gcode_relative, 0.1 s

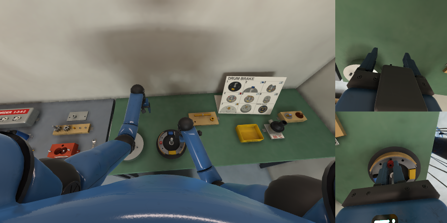R 386 -67 958, 0 0 -100, -99 -14 0, 17. L 580 209 967, 0 0 -100, 21 -98 0, 74. Base. Camera 99 4 1747, 53 3 -85, 6 -100 0

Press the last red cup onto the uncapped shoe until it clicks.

T1 G91 G1 X0.2 Y-0.5 Z-3.5 A0.0 B0.0 C0.0 S0.0
